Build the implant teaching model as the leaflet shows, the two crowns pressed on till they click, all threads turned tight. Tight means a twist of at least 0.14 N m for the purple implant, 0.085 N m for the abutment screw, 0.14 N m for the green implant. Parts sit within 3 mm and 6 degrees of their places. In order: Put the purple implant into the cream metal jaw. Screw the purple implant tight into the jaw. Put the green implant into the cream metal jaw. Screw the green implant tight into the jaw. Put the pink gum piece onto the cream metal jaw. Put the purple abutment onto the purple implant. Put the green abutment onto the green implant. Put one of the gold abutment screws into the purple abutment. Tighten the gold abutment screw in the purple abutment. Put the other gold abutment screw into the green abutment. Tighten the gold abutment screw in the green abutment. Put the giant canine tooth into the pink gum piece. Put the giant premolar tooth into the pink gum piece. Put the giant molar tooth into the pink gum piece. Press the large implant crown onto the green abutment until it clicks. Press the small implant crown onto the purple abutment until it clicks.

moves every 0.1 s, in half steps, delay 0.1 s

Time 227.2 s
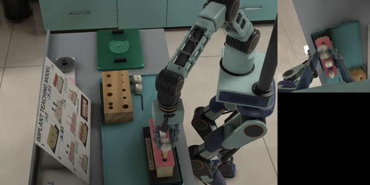C545 R528786474500600500401500490040e574697547

R499532498
R499534498
R500534500
R500530500
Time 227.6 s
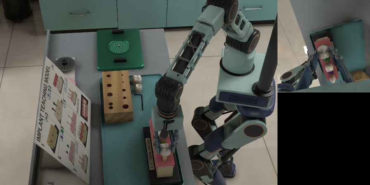C545 R528794474500600500401501490040e573698546

R500524500
R500516500
R501510502
R500506500
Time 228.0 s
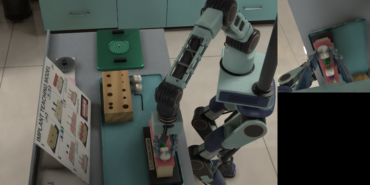C545 R528798474500600500401500490040e572700545

R500504500
hold
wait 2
R500502500
R499506498
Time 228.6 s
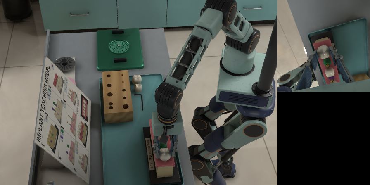C545 R528799474500600500401500490040e572700545

R497510499
R498508501
R500500500
hold
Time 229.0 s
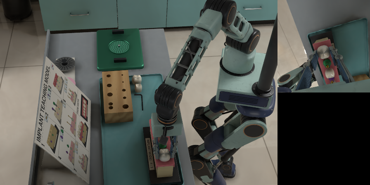C545 R528800474501600500401501490040e571700544

hold
hold
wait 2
R500500500500500500510
R500500500501500502508
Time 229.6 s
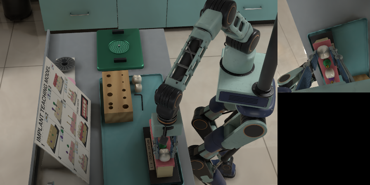C545 R528800474500600500401500490040e571700544

hold
R500500500500500500500
hold
R500494500
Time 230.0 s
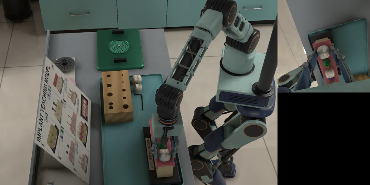C545 R528800474500600500401500490048e572700544

R503486501
R501468502
R500452500
R500440500
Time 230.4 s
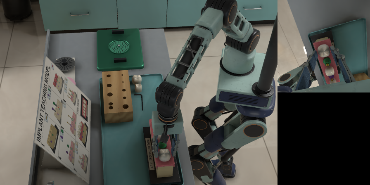C545 R528797474500600500401500490048e572699545

R500440500
R499448507500504500500
R496464521500508500500
R491478545500516500500
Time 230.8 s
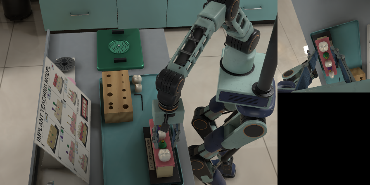C545 R528784475500600500400500491048e574696548

R485488567500526500500
R480492591499538498500
R478492612499546498500
R476494623500548500500
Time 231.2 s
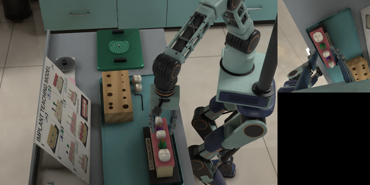C545 R525781489500600500401500511048e577690557

R476496623502548499500
R475498621502548499500
R474498624502550499500
R476504623502548499500
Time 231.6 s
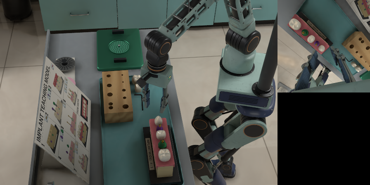C545 R519780516500600499412500547048e583682571

R476512623502550499500
R476522623502550499500
R474532624502548499500
R474546624500548500500
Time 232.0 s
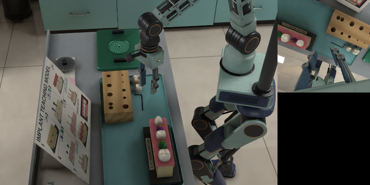C545 R513782543500600500435500576048e587679579

R476556623500550500500
R476560623502548499500e471508504
R475560621502548499500
R477562610503544501500
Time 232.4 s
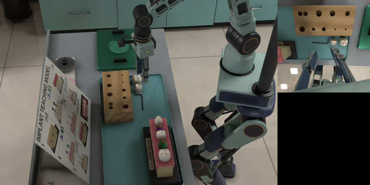C545 R508794571500600499468501595048e583680583

R482564595503538501500
R487558566501526502500
R492548543501516502500
R496534521503508501500
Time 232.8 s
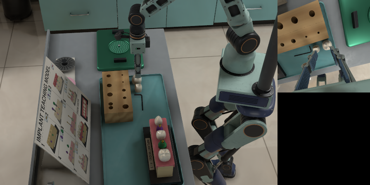C545 R503808591501600499496501600048e572684584

R499522507
R500510500
hold
R499500498
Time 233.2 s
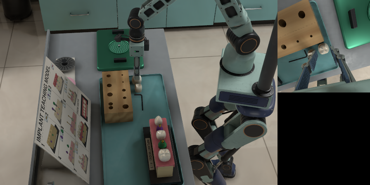C545 R503813594500600500500500600048e569686584

hold
hold
R500502500
R501506502
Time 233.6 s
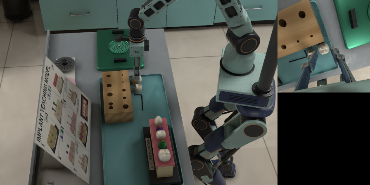C545 R503813594500600500500500600048e569686584

R501510502
R500510500
R500510500
R500512500
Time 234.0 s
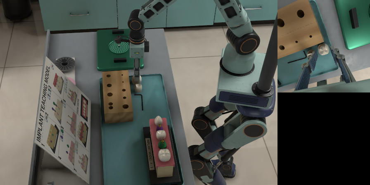C545 R503815594500600500500500600048e568686584

R500512500
R500512500
R500512500
R500510500
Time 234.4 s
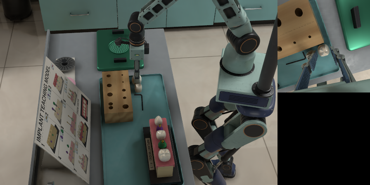C545 R503818594500600500500500600048e566687583

R500510500
R500512500
R500510500
R500508500
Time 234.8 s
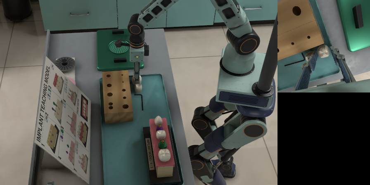C545 R503820594500600500500500600048e564688583

hold
R500502500
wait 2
R500500500500500500460
R500500500500500500460
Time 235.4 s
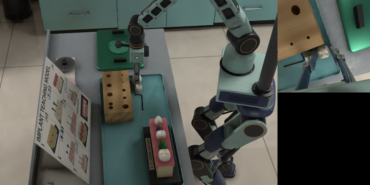C545 R503821594500600500500500600048e564689583

R500500500500500500460
R500500500500500500490
R500500500500500500490
R500500500500500500490
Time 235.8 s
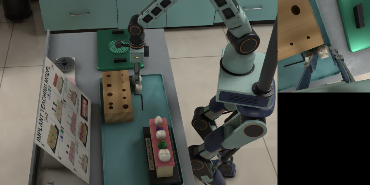C545 R503821594500600500500500600042e564689583

R500498500
R500488500
R500474500
R500454500
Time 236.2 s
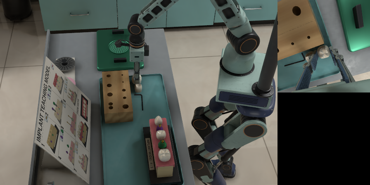C545 R503819594500600500500500600042e564688583

R500434500
R500412500
R501400497500502500500
R503396488499506498500
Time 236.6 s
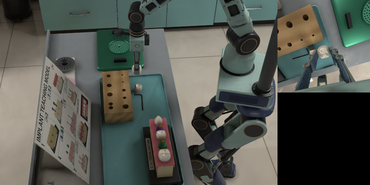C545 R503803594499600500500500600042e573683585

R508400473499512498500
R511414445499520498500
R516430419499530498500
R521452396500540500500
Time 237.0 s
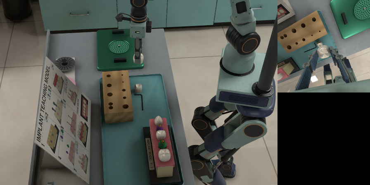C545 R505782585500600500512500599042e585679586

R525470379500546500500
R527486373497548499500
R525496374497550499500
R526500376497550499500
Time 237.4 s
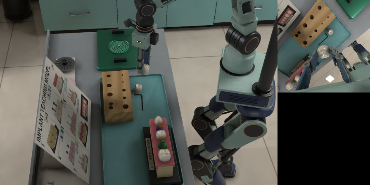C545 R511776559500600501546499589042e590678583

R527504373497550499500
R527506373498550501500e493510453
R525508374498550501500
R526514376498548501500
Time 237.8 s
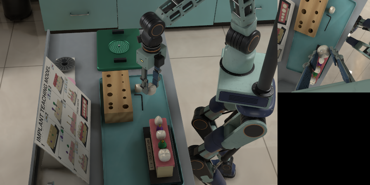C545 R517777531500600501576499565042e589680575

R526518376497548499500
R527522373496550500500
R525526379496548502500
R521528396498542501500
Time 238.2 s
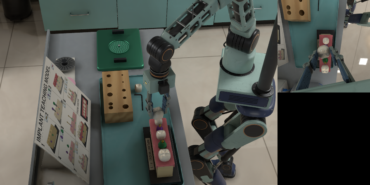C545 R523782504500600501594499533042e586685561

R517528417498532501500
R511524445498522501500
R506518467498514501500
R501512487
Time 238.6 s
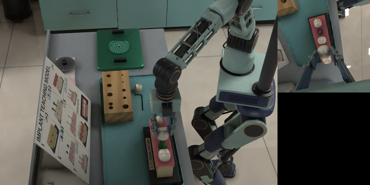C545 R526787488500600501599500512042e584691549

R499508498
hold
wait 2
R500502500
R500506500
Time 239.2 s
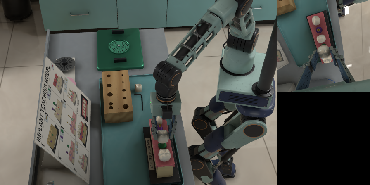C545 R526789487500600500599500510042e584692548

R502512499500502500500
R502512499
R500510500
R498510501
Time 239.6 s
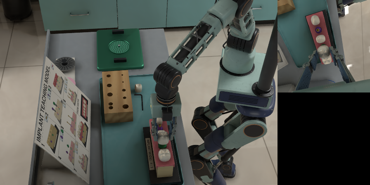C545 R527791487500600500600500509042e584692547

R498512501
R500512500
R503512501
R501510502
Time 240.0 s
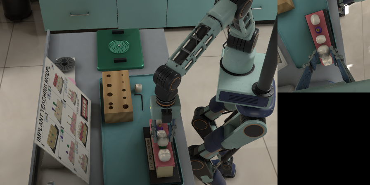C545 R526793487500600500600500509042e583693547

R500510500
R499510498
R500512500
R500512500
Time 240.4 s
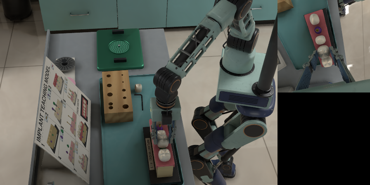C545 R527796487500600500600500509042e583693546

R500510500
R500514500
R500518500
R500522500
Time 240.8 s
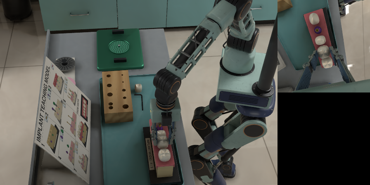C545 R527797487500600500600500509042e583694546

R500500500
hold
hold
hold
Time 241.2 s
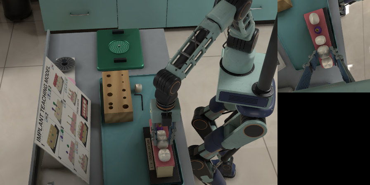C545 R527797487500600500600500509042e583693546

hold
hold
R500496500
R500492500
hold
hold
R501498502
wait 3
R500500500
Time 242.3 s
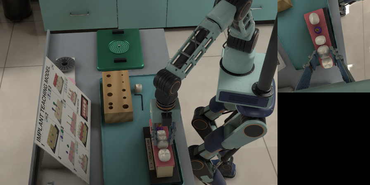C545 R527797487500600500600500509042e583693546

hold
hold
hold
R500500500500500500511
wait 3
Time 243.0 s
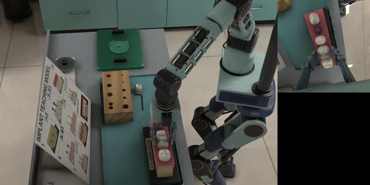C545 R527797487499600500600501509053e583693546

R501496502
R501484502
R500468500
R502448499
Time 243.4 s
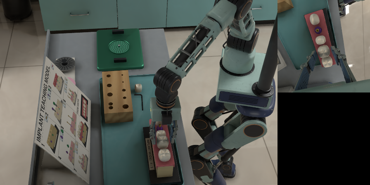C545 R527795487500600500600500509053e583693546

R501434502500498500500
R497442514500494500500
R493460529500490500500
R488476553501482497500
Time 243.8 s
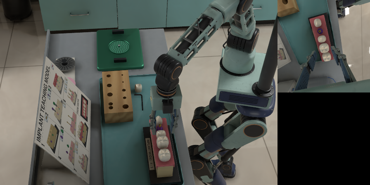C545 R526782489499600500599501513053e585690550

R482484580502472499500
R475490604500464500500
R475492619500458500500
R473494627502456499500
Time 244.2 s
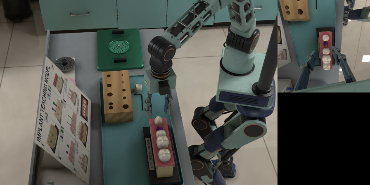C545 R522779508500600499594500535053e586685561

R473498625502456499500
R472508623502456499500
R471518625503456501500
R472534627503456501500
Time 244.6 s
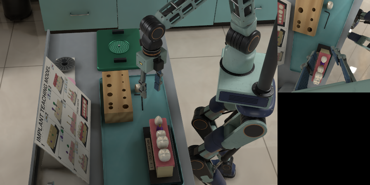C545 R515780535500600499577501564053e588680574

R473550625502456499500
R471566625502456499500
R471574621503456501500
R477580605503462501500
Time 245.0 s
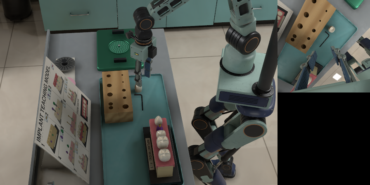C545 R509792563501600499551500586053e585680580

R482580586503470501500
R487570557503478501500
R492556532501488502500
R497538512501494502500
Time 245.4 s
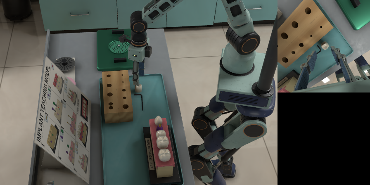C545 R505808580501600500532500595053e575683582

R499522503e489506489
R500510500
hold
hold
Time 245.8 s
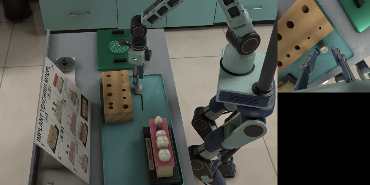C545 R505813580500600500531500595053e571685581

hold
R500500500500500500497
R500504500
R501508502
R501510502
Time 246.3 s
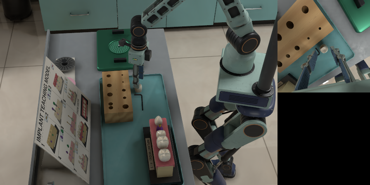C545 R505813581500600500531500595050e571685581

R500512500
R500512500
R500512500
R500510500
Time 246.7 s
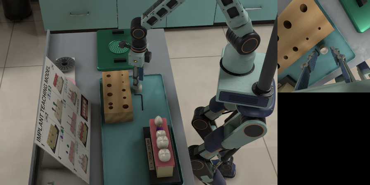C545 R505815581500600500531500595050e569686580

R500510500
R500510500
R500512500
R500512500
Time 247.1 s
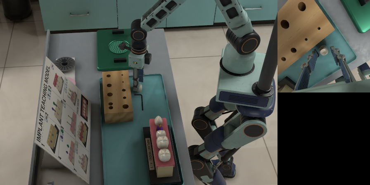C545 R505818581500600500531500595050e568687580

R500512500
R499510498
R499508498
R500504500
